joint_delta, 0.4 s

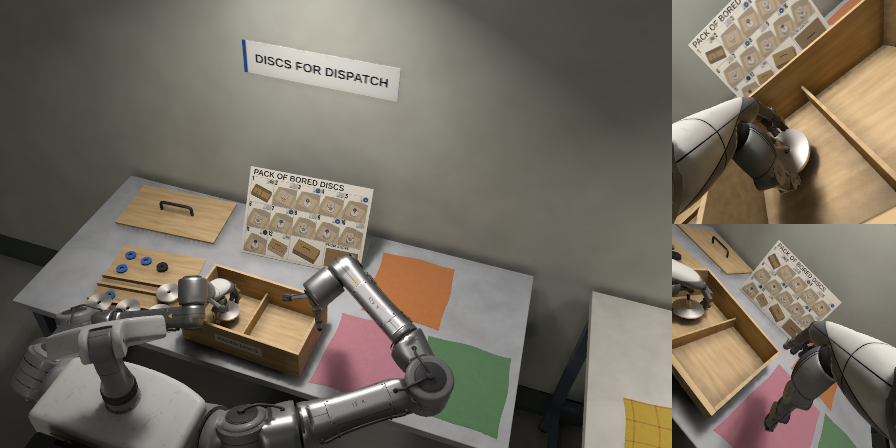R joints 68 74 -52 115 -107 70 -138, 576 -211 232, 0 0 -100, 95 30 0, 104, tips 9 -10 133, 25 112 135, 6 113 135, -11 113 131. L joints 41 36 -54 119 19 -90 66, 613 98 54, 3 0 -100, -100 8 -3, 67, tips 12 -9 134, 26 -92 135, 7 -92 135, -11 -47 60. Torso joints 690. Base. Camera -433 -581 1539, 70 23 -68, 33 -95 2

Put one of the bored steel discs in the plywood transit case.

R500500500500499500500500 L494504488494489519508485t501484499i499508500m499508499r500500500 B500500500
